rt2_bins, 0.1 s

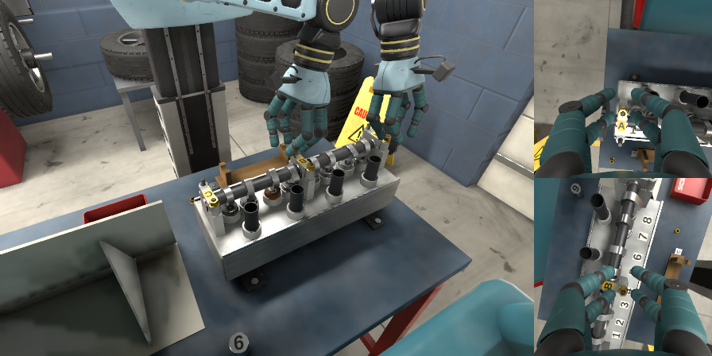R 429 50 203, 7 -27 -96, -96 -26 0, 20, tips 19 -18 131, 19 18 131, -19 19 131, -19 -19 131. L 490 250 202, 29 3 -96, 9 -100 -1, 20, tips 19 18 131, 19 -18 131, -19 -19 131, -19 19 131. Base. Camera 800 -191 509, -66 35 -66, 47 89 0

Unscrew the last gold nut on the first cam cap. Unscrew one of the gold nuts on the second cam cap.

0 125 129 128 127 128 88 210 128 128 128 128 128 128 128 128 128 128 128 128 127 126 128 128 128 87 210 128 128 128 128 128 128 128 128 128 128 128 128 128 128 128
